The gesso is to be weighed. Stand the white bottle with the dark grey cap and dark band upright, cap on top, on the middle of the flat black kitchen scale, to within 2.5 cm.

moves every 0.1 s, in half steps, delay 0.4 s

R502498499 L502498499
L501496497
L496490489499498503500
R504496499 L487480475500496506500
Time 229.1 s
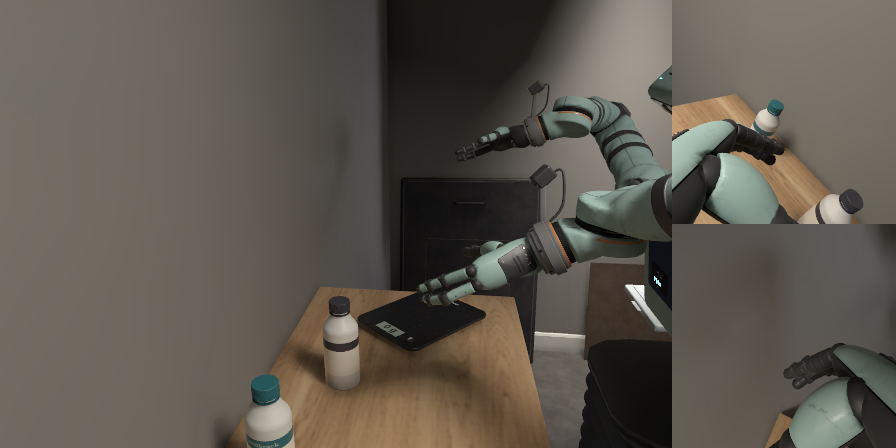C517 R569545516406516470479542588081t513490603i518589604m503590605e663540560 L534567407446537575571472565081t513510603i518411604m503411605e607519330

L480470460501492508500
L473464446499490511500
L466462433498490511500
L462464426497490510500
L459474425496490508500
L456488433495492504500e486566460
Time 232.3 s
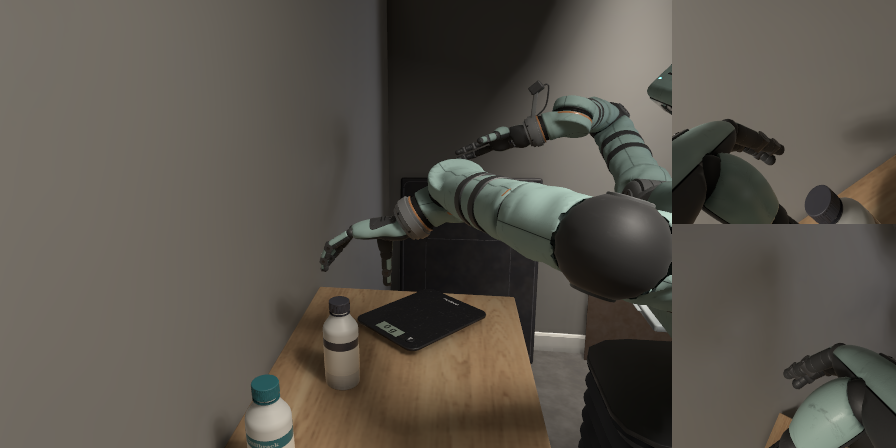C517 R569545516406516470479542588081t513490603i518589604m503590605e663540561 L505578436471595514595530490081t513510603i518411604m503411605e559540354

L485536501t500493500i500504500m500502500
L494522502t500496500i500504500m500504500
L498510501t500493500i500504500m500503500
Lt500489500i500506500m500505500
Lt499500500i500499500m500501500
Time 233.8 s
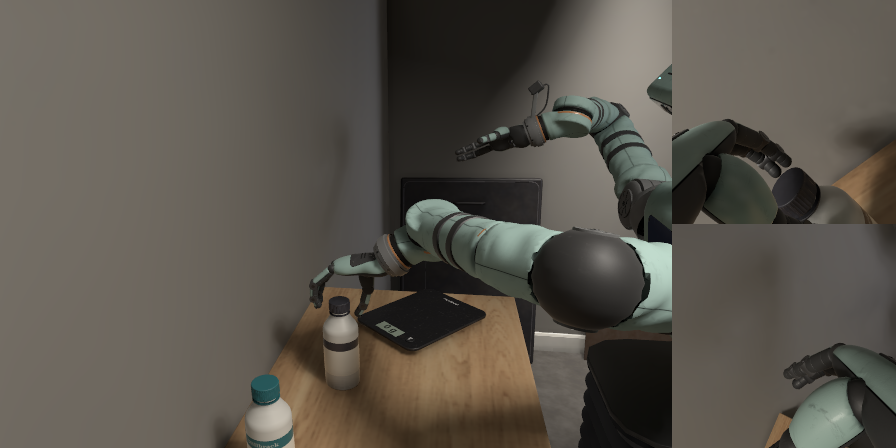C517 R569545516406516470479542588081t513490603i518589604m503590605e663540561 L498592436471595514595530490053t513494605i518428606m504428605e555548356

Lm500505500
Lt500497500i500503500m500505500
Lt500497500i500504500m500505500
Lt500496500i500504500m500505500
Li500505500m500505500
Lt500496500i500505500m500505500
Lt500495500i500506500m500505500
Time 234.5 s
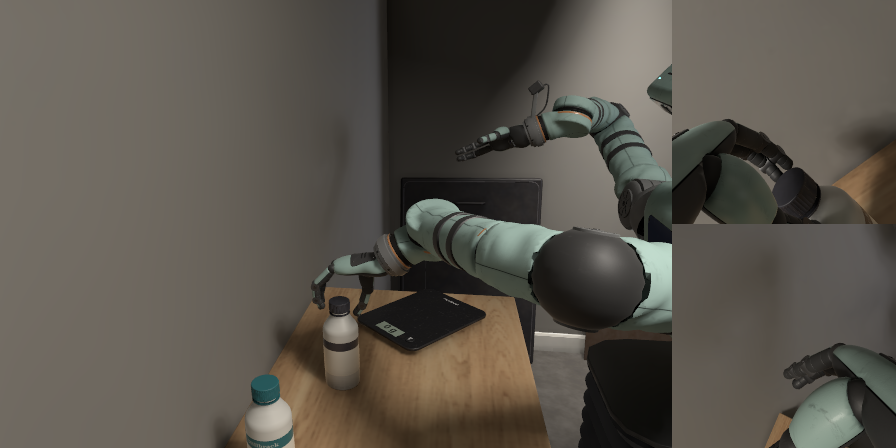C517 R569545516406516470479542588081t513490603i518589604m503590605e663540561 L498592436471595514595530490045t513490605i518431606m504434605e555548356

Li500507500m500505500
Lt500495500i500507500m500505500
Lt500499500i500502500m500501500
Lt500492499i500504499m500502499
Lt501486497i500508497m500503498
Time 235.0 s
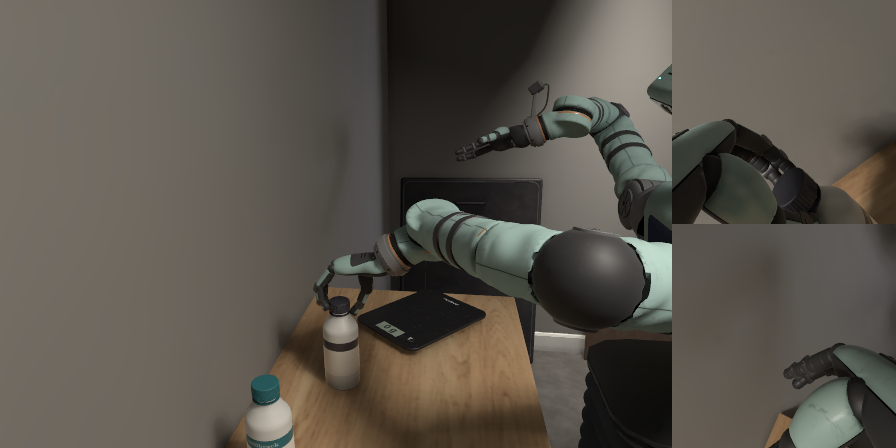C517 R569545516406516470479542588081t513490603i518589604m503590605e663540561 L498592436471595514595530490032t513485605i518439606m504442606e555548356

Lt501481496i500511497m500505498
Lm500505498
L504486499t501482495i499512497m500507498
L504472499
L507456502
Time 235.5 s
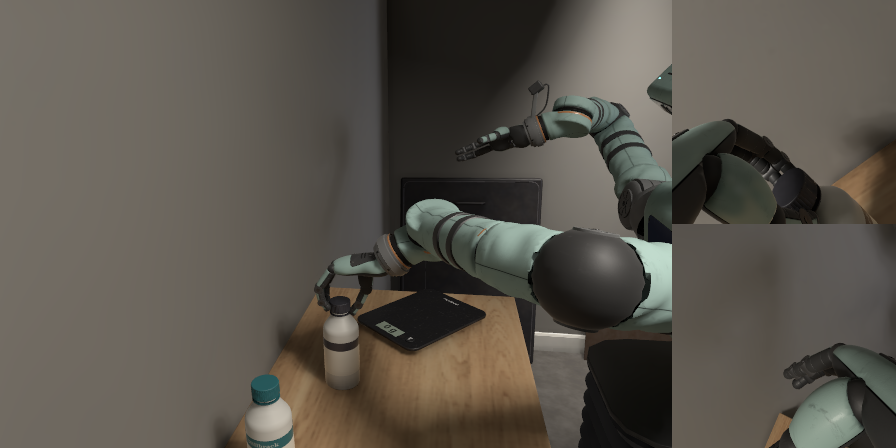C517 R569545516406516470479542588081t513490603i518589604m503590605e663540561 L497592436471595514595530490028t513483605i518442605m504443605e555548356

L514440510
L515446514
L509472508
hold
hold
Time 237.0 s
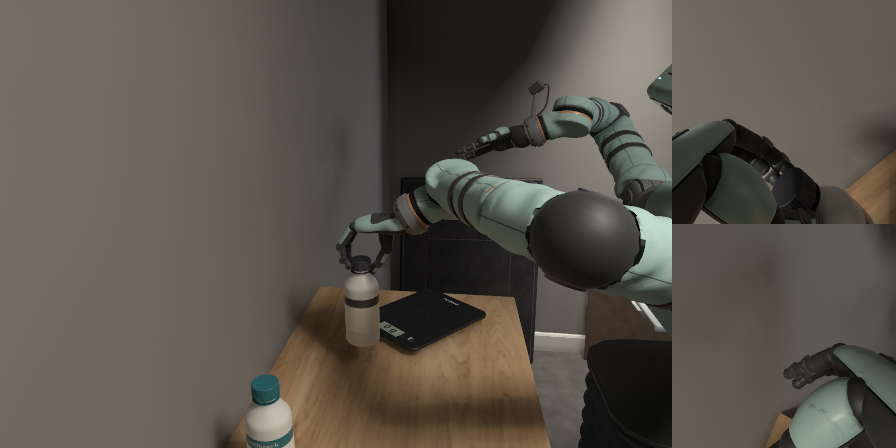C517 R569545516406516470479542588081t513490603i518589604m503590605e663540561 L509579449472594517593531480027t512483604i518443605m503444605e556541362

L569498578502524499500
L566504575501522502500
L551518556501516502500
L533532535502508499500
L516534516
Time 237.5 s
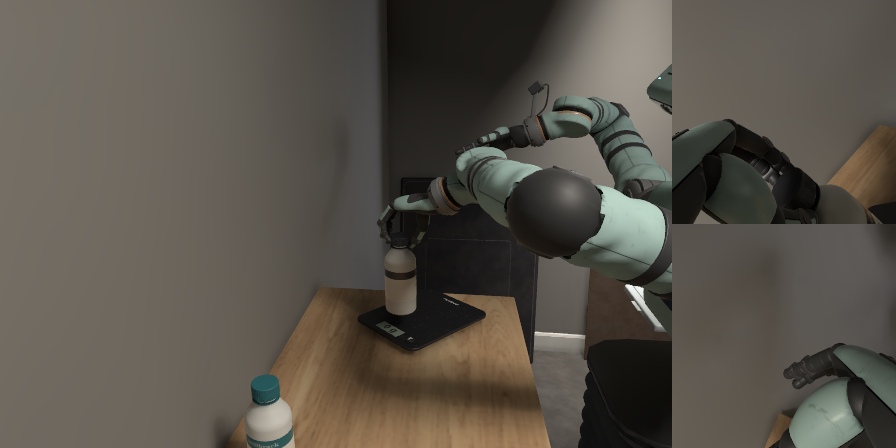C517 R569545516406516470479542588081t513490603i518589604m503590605e663540561 L528578472476594524586532460027t512483604i518443605m503444605e555538376

L504528501
L503520497
L503512497
hold
hold
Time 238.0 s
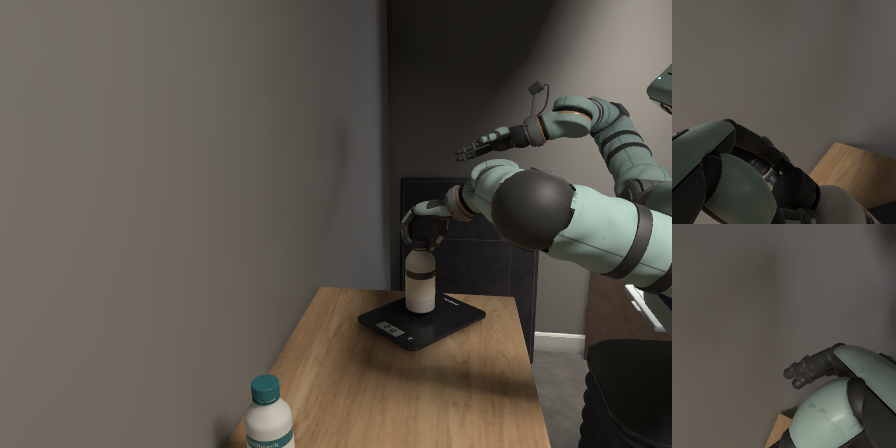C517 R569545517406516470479542588081t513490603i518589604m503590605e663540561 L537585484478594526582532452027t512483604i518443605m503444605e554541388

hold
hold
Lt502487498i500509498m500505499
Lt501496499i500503499m500502499
L501494497t500501500i500499500m500499500
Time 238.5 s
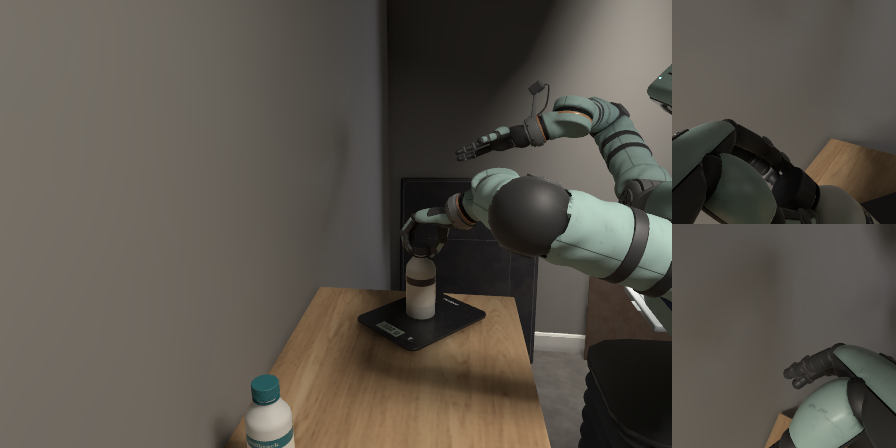C517 R569545516406516470479542588081t513490603i518589604m503590605e663540561 L538588484478594526582532452026t513482604i518443605m503444605e554543388

L501494497t499501500
L503492497t499501500i500498500m500498500
L503488497t500501500i500498500m500497500
L506468492t500504500i500493500m500493500
L512446485t500510500i500487500m500487500
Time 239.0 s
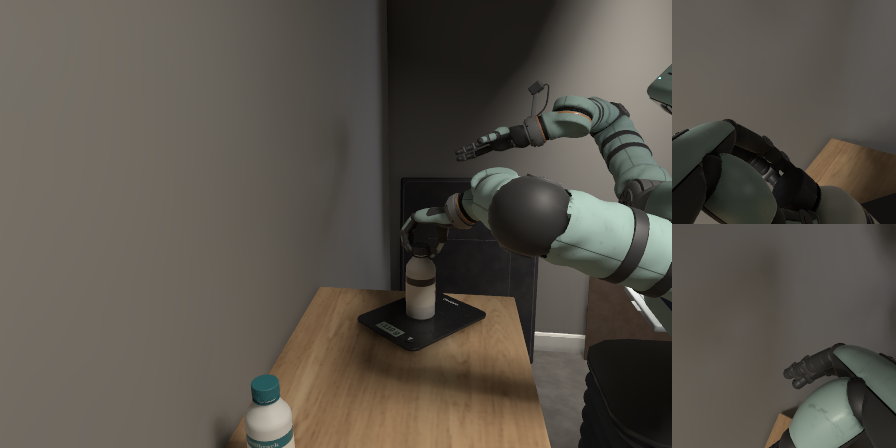C517 R569545516406516470479542588081t513490603i518589604m503590605e663540561 L537588484478594526582532452030t513485604i518441606m503443605e554543388

L528432469t500514500i500484500m500483500
L538424455t500517500i500483500m500482500
L540438450t500515499i500486499m501484499
L536458456t500508499e511480464
L523478473m500495500
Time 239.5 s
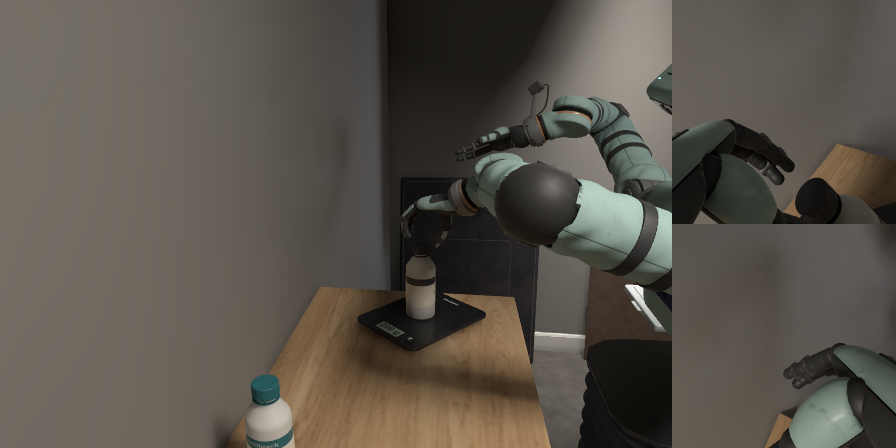C517 R569545516406516470479542588081t513490603i518589604m503590605e663540561 L539579482478594526582532452046t512491605i518431606m503433606e555539386

Lm500498500
hold
hold
hold
L502496495
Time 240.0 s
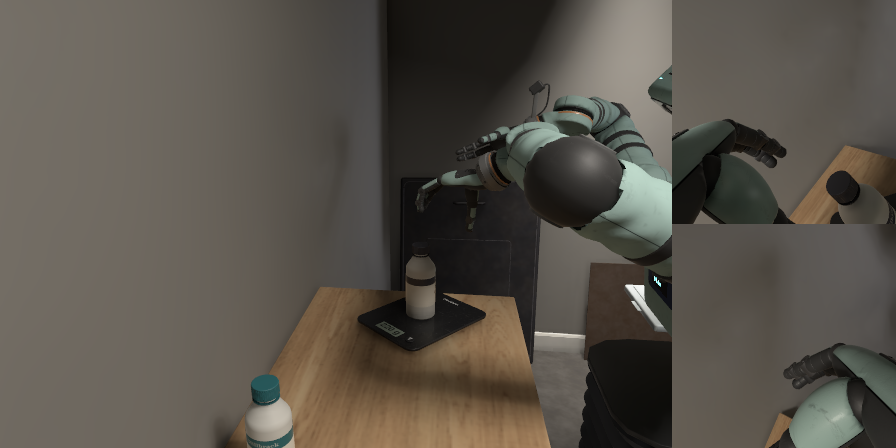C517 R569545516406516470479542588081t513490603i518589604m503590605e663540561 L547568472478594527582533452080t512507604i518415605m503415605e559531377

hold
hold
hold
hold
hold
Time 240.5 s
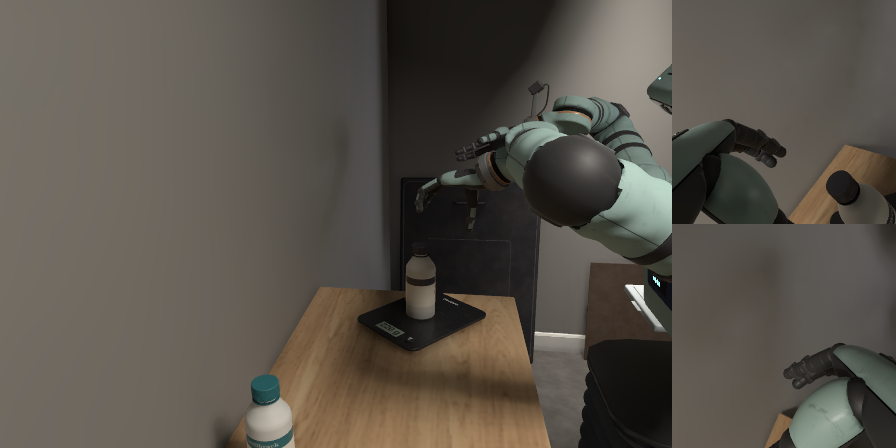C517 R569545516406516470479542588081t513490603i518589604m503590605e663540561 L547568473478594526582532452080t512507604i518415605m503414605e559531376

hold
hold
hold
hold
hold
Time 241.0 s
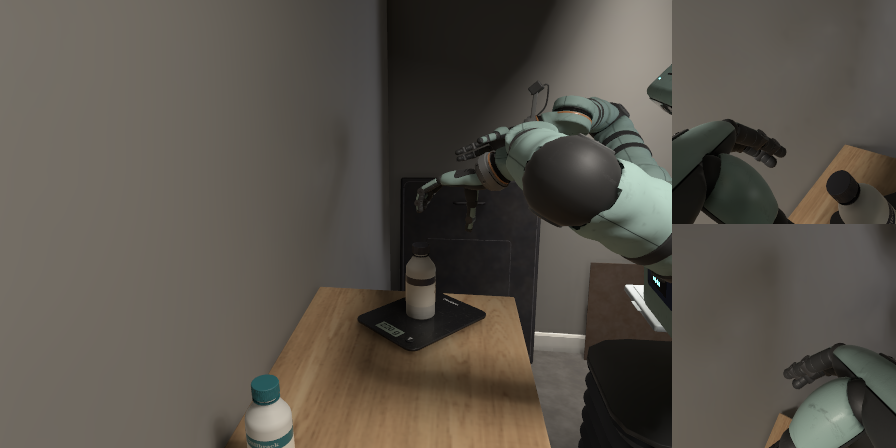C517 R569545516406516470479542588081t513490603i518589604m503590605e663540561 L547568473478594526582532452080t512507604i518415605m503414605e559531376

hold
hold
hold
hold
hold
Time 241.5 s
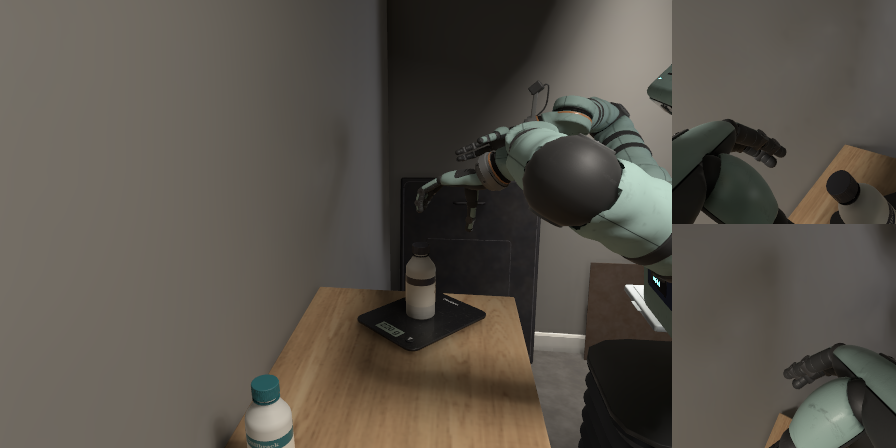C517 R569545516406516470479542588081t513490603i518589604m503590605e663540561 L547568473478594526582532452080t512507604i518415605m503414605e559531376

done
